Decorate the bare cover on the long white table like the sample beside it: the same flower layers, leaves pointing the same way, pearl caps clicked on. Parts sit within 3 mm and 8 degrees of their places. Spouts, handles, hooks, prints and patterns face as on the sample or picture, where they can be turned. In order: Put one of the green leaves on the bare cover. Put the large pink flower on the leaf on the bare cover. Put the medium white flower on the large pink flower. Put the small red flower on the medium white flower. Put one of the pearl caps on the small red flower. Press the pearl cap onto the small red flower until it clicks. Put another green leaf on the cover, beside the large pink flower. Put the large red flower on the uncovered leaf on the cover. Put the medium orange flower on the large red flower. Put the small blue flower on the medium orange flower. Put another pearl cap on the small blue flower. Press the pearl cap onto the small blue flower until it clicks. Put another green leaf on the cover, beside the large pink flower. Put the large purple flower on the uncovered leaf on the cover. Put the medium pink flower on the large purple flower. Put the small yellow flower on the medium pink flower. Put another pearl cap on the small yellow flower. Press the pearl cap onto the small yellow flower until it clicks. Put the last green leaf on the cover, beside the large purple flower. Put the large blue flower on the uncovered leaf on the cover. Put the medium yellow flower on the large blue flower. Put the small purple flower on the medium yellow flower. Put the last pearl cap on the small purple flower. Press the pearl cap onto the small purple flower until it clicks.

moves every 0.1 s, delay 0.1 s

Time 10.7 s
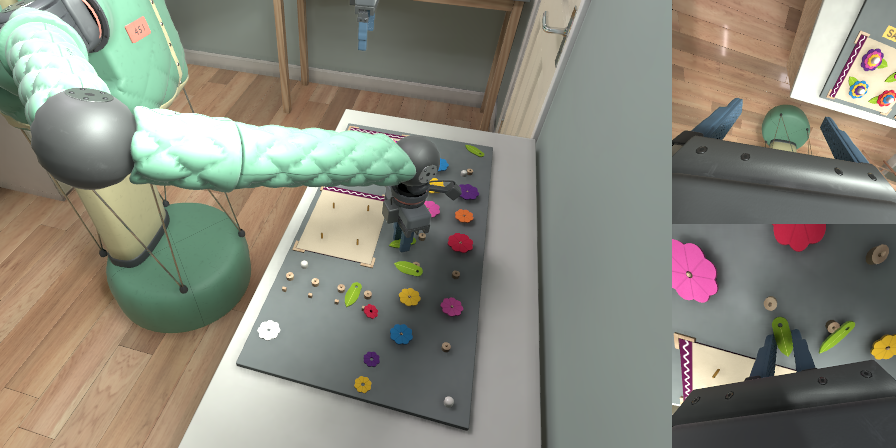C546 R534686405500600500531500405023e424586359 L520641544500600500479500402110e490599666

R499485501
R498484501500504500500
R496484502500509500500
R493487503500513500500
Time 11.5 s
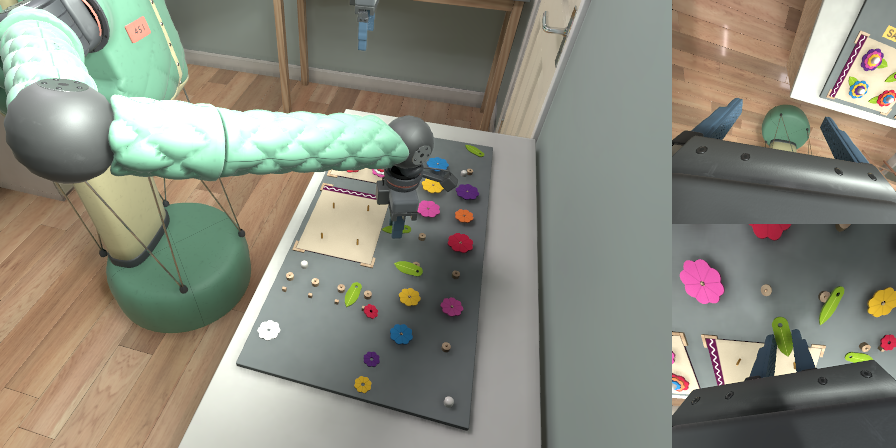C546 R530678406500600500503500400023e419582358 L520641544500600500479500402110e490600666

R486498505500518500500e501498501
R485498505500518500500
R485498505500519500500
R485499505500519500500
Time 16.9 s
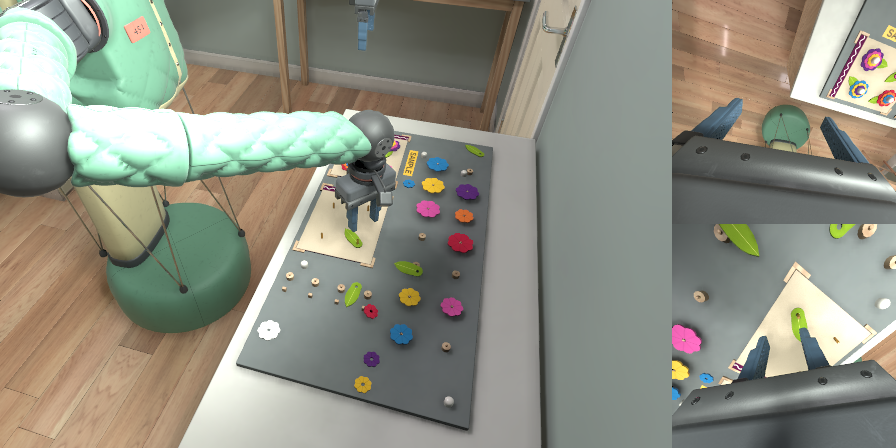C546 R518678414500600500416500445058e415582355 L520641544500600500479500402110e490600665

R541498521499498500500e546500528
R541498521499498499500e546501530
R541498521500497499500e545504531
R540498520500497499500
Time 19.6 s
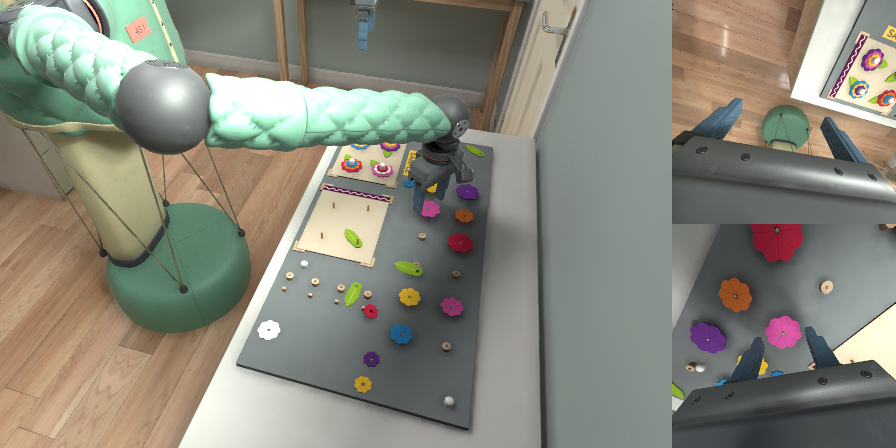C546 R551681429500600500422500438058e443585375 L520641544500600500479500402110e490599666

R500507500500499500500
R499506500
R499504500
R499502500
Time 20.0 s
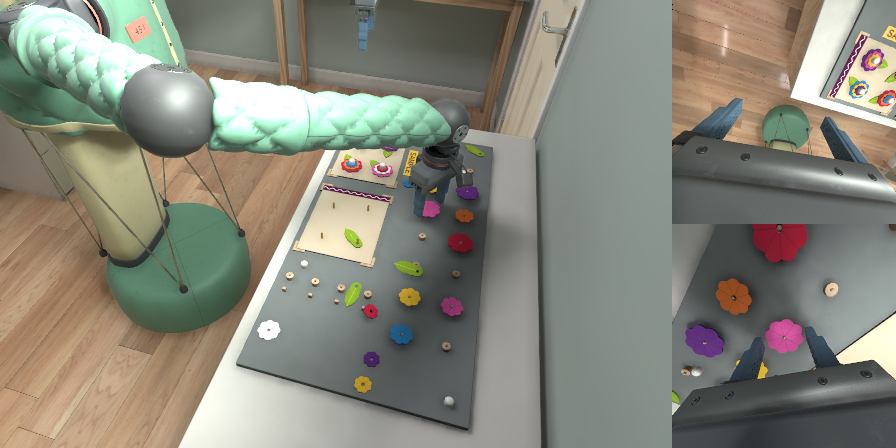C546 R551684429500600500422500437058e444586375 L520641544500600500479500402110e490599666

R499500500
R499499500500500500490
hold
R499499500
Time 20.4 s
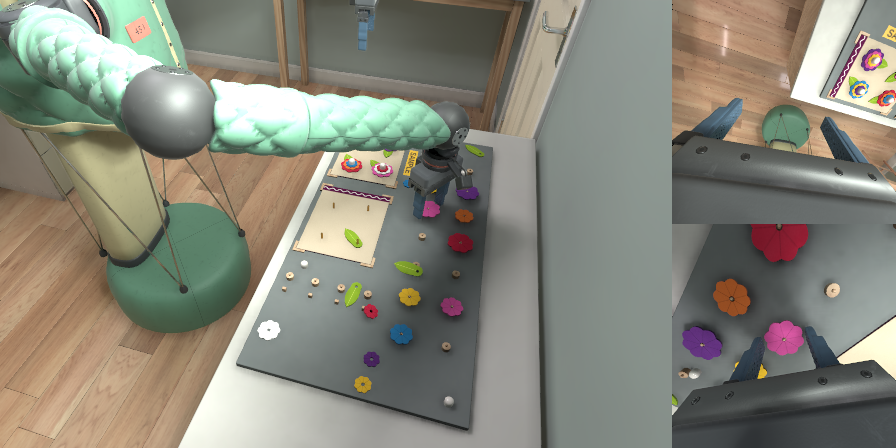C546 R551685429500600500422500437057e444587375 L520641544500600500479500402110e490599666

hold
hold
R499495500
R498491500
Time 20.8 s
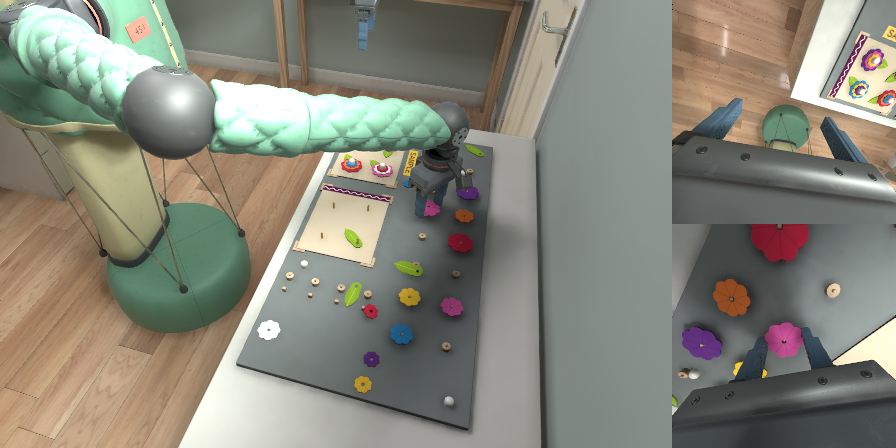C546 R551685429500600500422500437048e444587375 L520641544500600500479500402110e490599666

R496486499500499500500
R493484497500498500500
R484484494500497500500
R473488489500496500500e484496487
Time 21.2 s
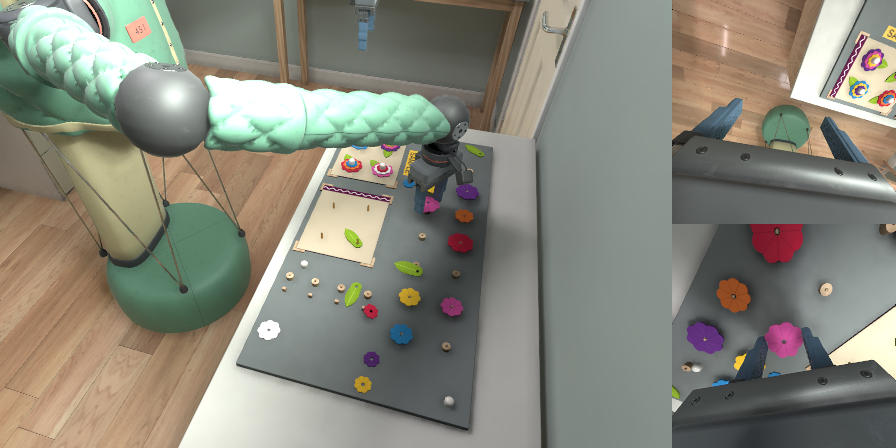C546 R549680429500600500424500435048e440584372 L520641544500600500479500402110e490599666

R461493483500495500500e475497480
R453497480500495500500e468501475
R449499479500495500500e463503473
R447499479500495500500e461503474
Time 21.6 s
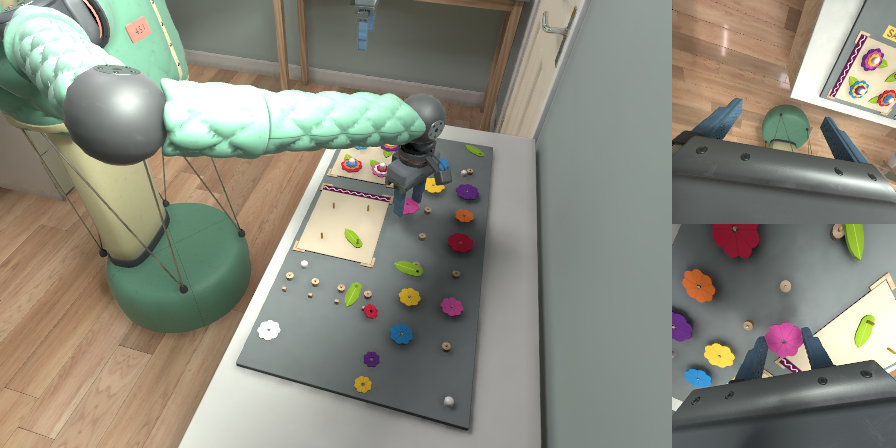C546 R533678421500600500428500430048e424582361 L520641544500600500479500402110e490599666

R451499481500495501500e464503478
R454500481500494501500
R466500486500494500500
R477501491500495500500
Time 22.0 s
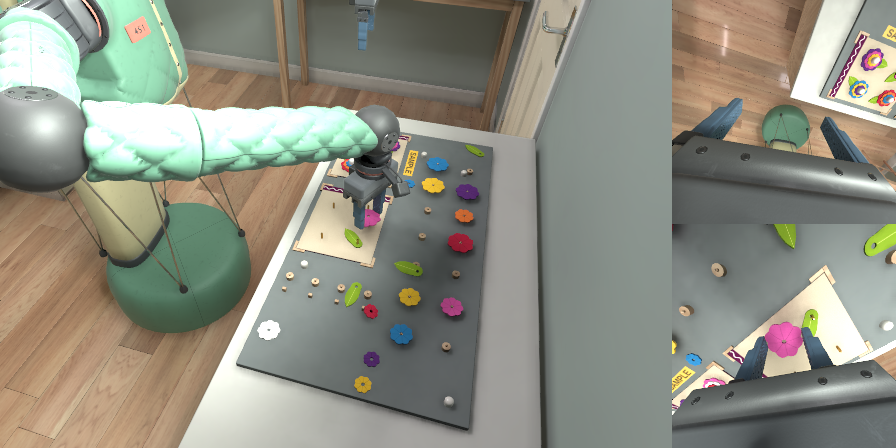C546 R513678413500600500434500425048e407583351 L520641544500600500479500402110e490600666

R487501496500497501500
R495501499500498501500
hold
hold
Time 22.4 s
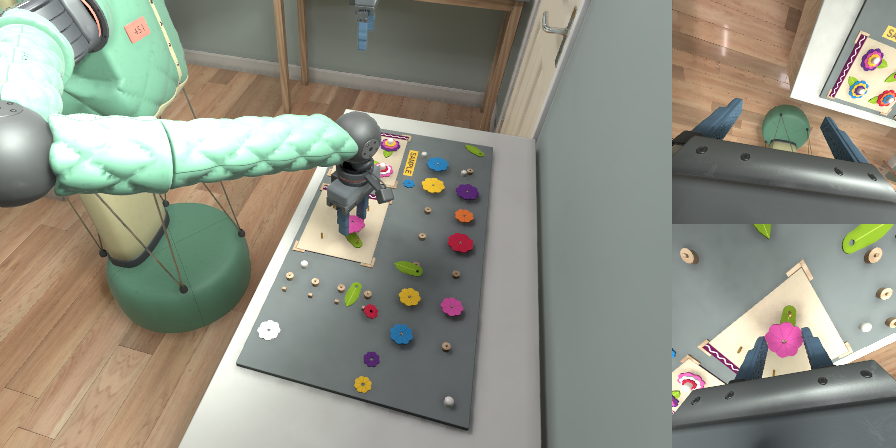C546 R509679411500600500438500422048e405584350 L520641544500600500479500402110e490600665

hold
hold
hold
R499498502
hold
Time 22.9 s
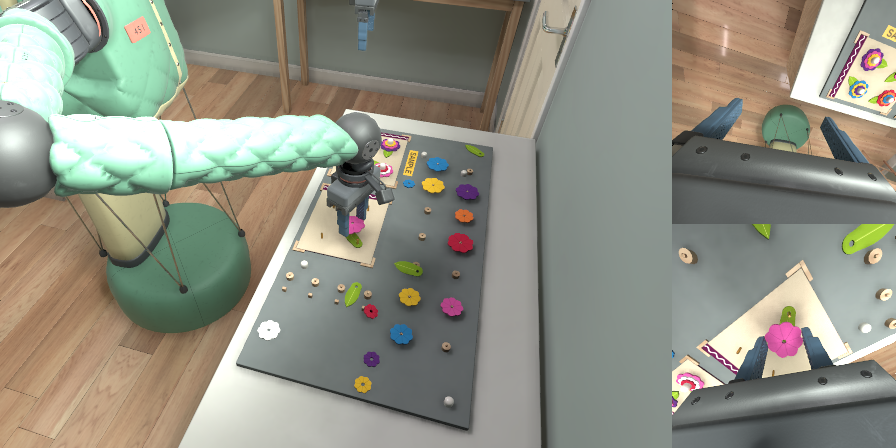C546 R509679411500600500438500422048e405584350 L520641543500600500479500402110e490600665

hold
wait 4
R501499497
R503500492
R504501488
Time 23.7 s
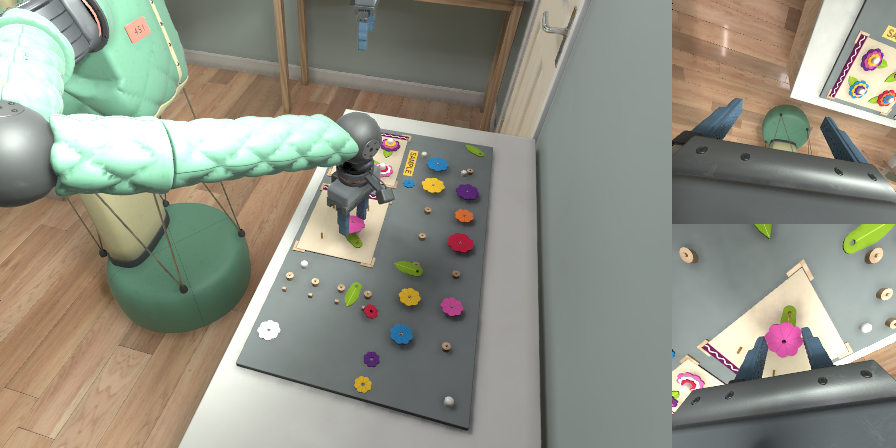C546 R509679410500600500438500422048e404584350 L520641544500600500479500402110e490600665

R505502487
R504503490
R502503493
R501504497
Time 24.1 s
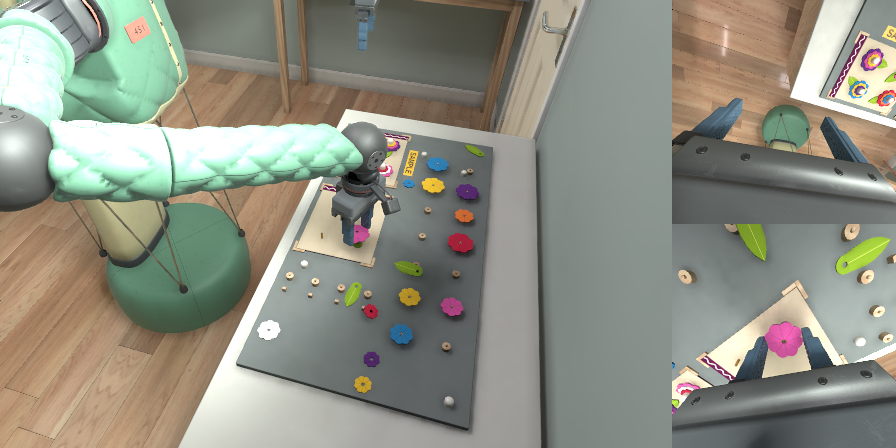C546 R511681405500600500438500422048e404586349 L520641543500600500479500402110e490600665

R500505500
R500505501
R499503501e509500504
R499501501
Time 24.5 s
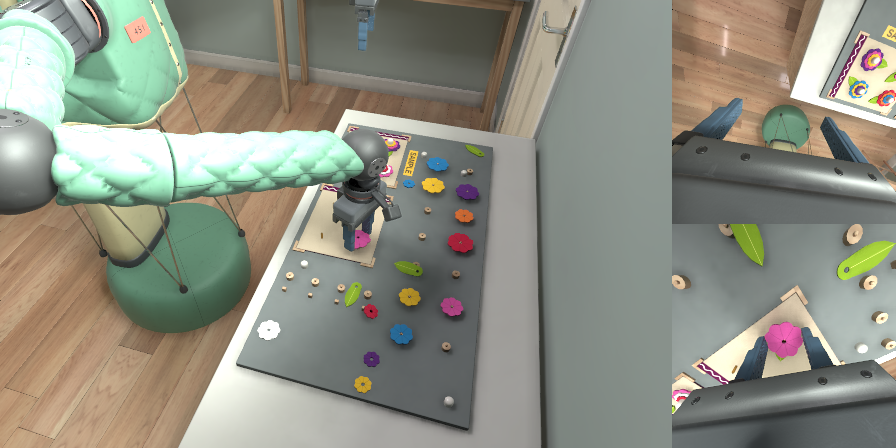C546 R512683405500600500438500422048e405586349 L520641544500600500479500402110e490600665

R499500501
R499501501
R499502501500500500508
hold
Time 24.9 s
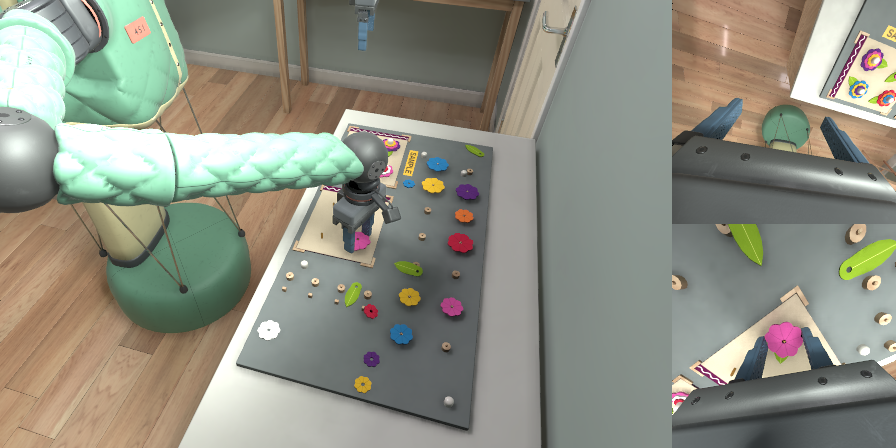C546 R511685405500600500438500422048e405587349 L520641544500600500479500402110e490600665

hold
hold
hold
hold
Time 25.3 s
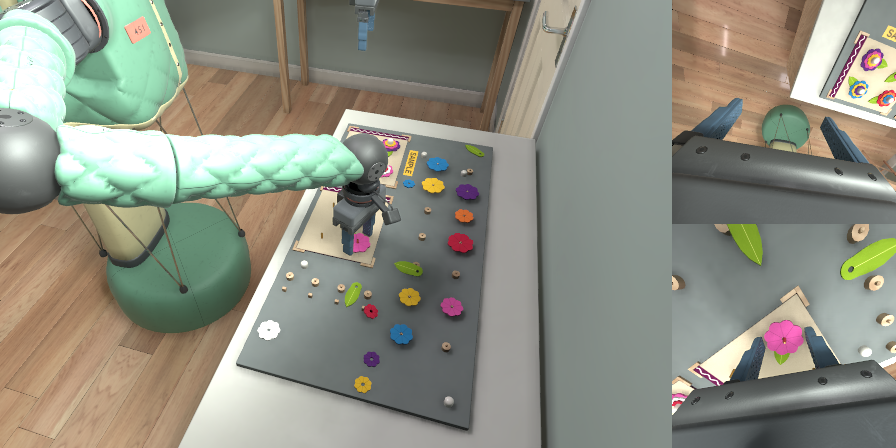C546 R511685405500600500438500422056e405587349 L520641544500600500479500402110e490600665

R499496501
R499494501
R499490501
R499487500
R497485497500499500500
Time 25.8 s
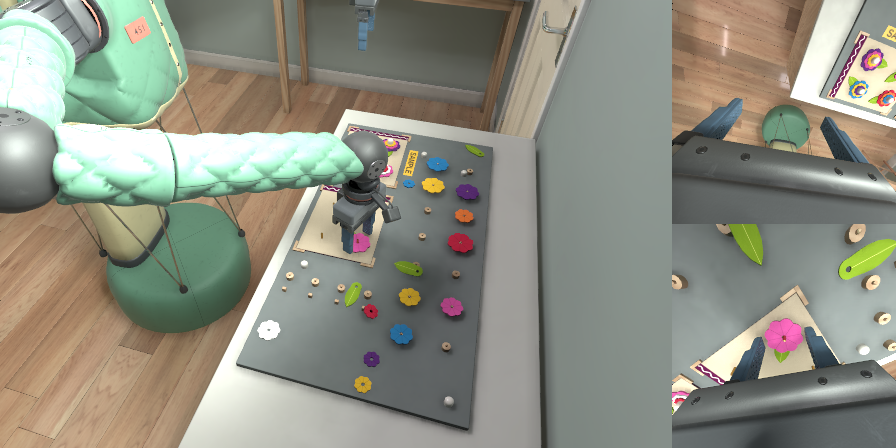C546 R511683405500600500438500422056e404586349 L520641543500600500479500402110e490600665

R493486493500498500489
R485489484500496500500
R477492474500496500500
R471496466500496500500e468506488
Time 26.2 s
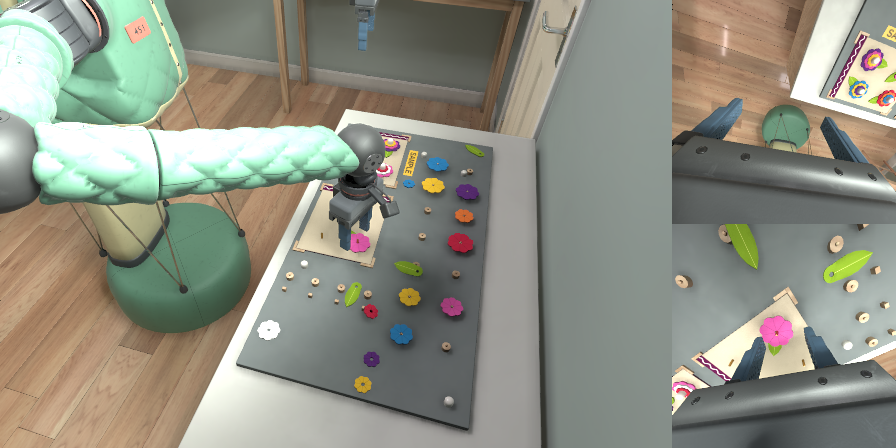C546 R509678401500600500440500420045e399586347 L520641544500600500479500402110e490600665

R467497461500495500500e464507488
R465498459500495500500e458512487
R464499459500495500500e458523488
R465499459499495500500
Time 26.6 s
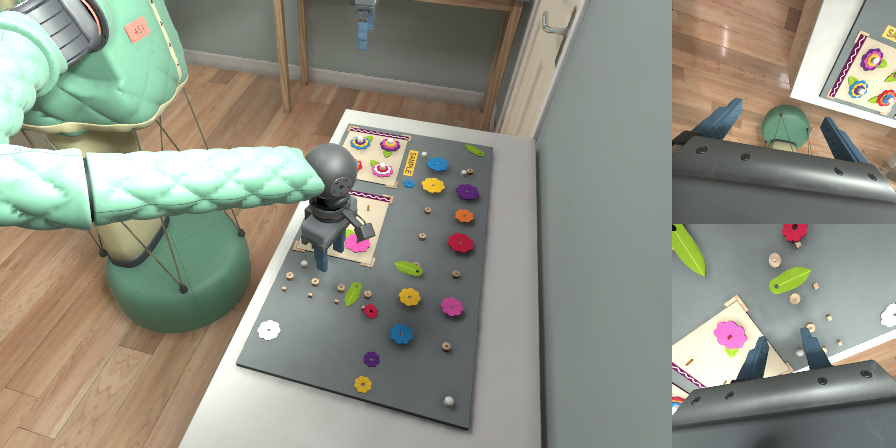C546 R494678383500600501446501416045e375592340 L520641543500600500479500402110e490600665

R465499459499496500500
R466497459500496500500
R465498460500495500500
R470500465499495500500
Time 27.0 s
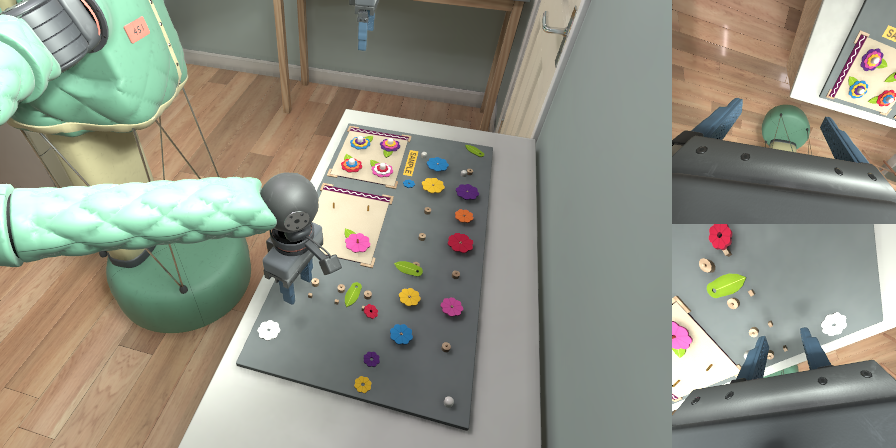C546 R479678365501600501452501412045e355600337 L520641544500600500479500402110e490600666

R476502473499496501500
R485504483500496501500
R492505491500496500500
R497505497499497500500
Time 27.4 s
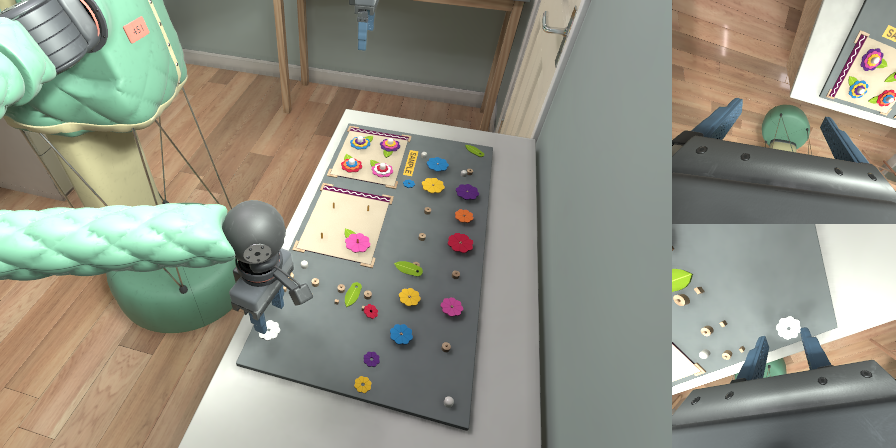C546 R471679355500600501458501409045e347603337 L520641544500600500479500402110e490600666

R498503500499498500500
R499501501
hold
hold
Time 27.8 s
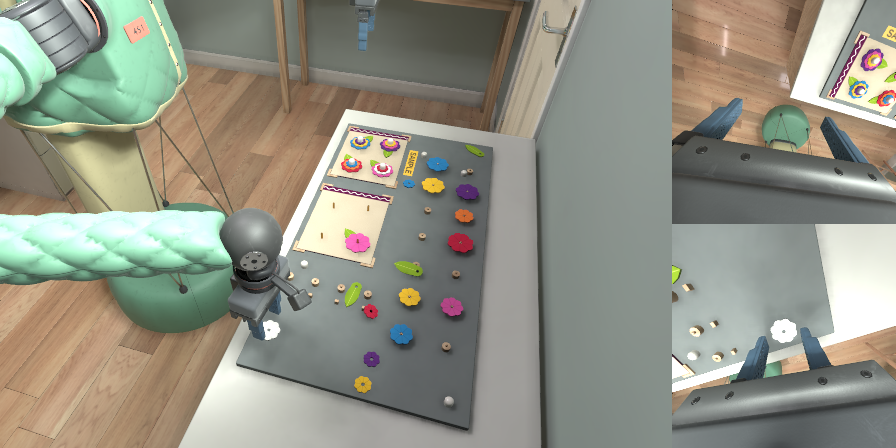C546 R470681354500600500460500408045e346603337 L520641543500600500479500402110e490600666

hold
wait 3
R500503502
R500508502
R500510501
